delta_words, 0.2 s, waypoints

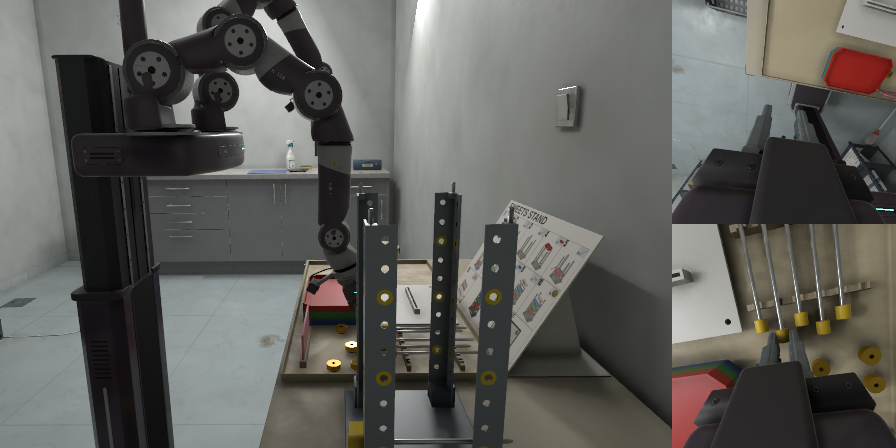R 77 412 894, 37 93 0, -1 0 -100, 16. L -49 57 1374, -1 100 0, 0 0 -100, 34. Base. Camera 444, 0 20 98, 100 1 0

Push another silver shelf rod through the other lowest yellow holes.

R left 10 up 36 near 1 close 16 L right 0 B500500500
